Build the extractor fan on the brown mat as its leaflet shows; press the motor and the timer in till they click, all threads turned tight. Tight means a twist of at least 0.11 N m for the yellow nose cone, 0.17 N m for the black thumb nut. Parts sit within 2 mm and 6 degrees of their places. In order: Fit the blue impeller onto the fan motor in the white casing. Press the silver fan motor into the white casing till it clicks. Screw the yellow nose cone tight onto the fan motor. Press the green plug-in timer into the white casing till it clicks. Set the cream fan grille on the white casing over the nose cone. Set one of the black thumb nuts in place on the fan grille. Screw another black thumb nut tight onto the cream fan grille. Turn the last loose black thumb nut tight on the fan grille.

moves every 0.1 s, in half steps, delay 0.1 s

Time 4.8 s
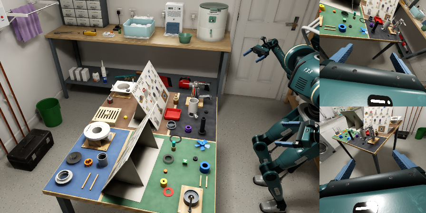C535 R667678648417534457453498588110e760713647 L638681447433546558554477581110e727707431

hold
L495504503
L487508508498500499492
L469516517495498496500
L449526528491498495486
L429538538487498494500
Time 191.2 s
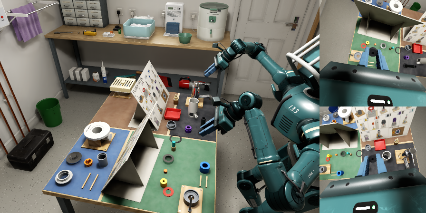C535 R565652538435576508513500599022e648638585 L542652421436575517526500597021e594654351

hold
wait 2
B500499500
B500497500
B500494500
B501491500
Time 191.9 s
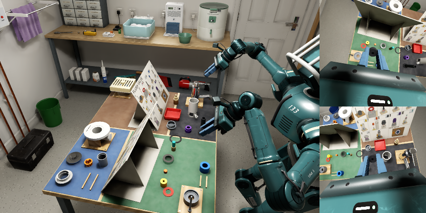C535 R566652539435575508513500599022e648638587 L542652422436575517526500597021e594654353

B501489499
B501487499
B501484499
B501482500
B501480499
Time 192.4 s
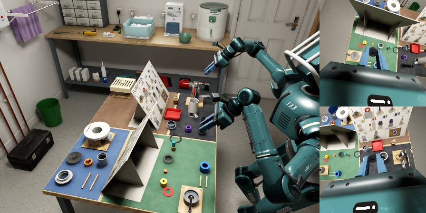C535 R567652546435575508513500599022e650638595 L543652429436575517526500597021e594654361

B502478499
B502476499
L499500502 B502474499
B502472499
B502470499
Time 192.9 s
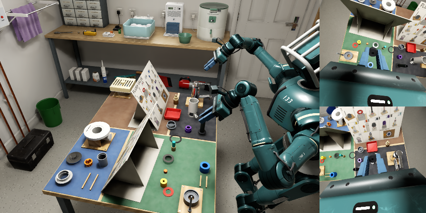C535 R569652560435575509513500599022e652638609 L545652443437575517526500596021e596654375

B502469499
B502467499
B502466499
B503465498
B503464498
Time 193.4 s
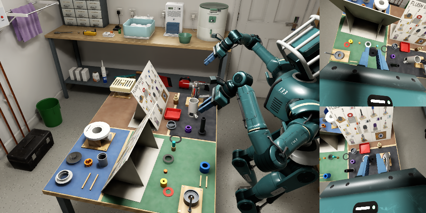C535 R571652578435575509514500599022e655638627 L547652462437575517527500596021e598654394

B503463499
B502462499
B502461498
B503461498
B503461499
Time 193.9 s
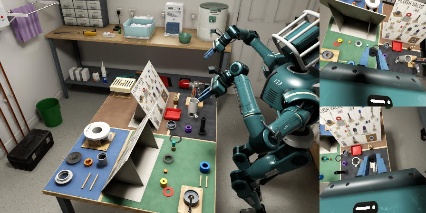C535 R575652600435575509514500599022e659638648 L550652484437575518527500596021e600654415

B503461499
B503461498
B503461498
B502461499
B502462499
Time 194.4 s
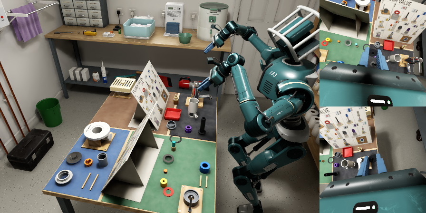C535 R578652622435575510515500599022e662638670 L552652506437575518528500596021e602654437

B503463498
B503463498
B503464499
B502465499
B502467499
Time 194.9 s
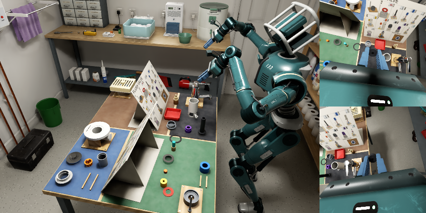C535 R582652643435575510515500599022e666638690 L555652527437575518528500596021e605654458

B502468499
B502469499
B502471498
B502473498
B502474499
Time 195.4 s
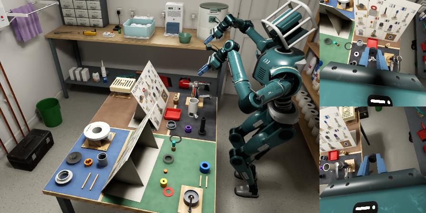C535 R585652661435575510516500599022e669638707 L558652545437575519529500596021e607654475

B502477500
B502479499
B501481499
B501483499
B501485500
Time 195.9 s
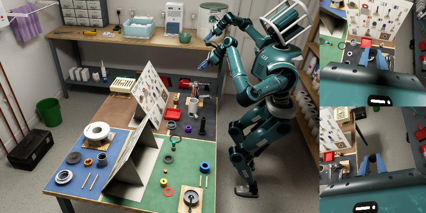C535 R587652673435575511516500599022e671638718 L559652557437575519529500596021e608654487

B501487500
B501490500
B500492499
B500495499
hold
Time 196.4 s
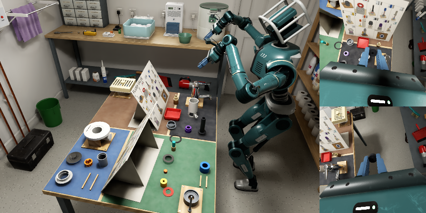C535 R588652679435575511516500599022e672638724 L560652563437575519529500596021e609654492

B500499501
B500497504
B500495508
B500493512
B500490517
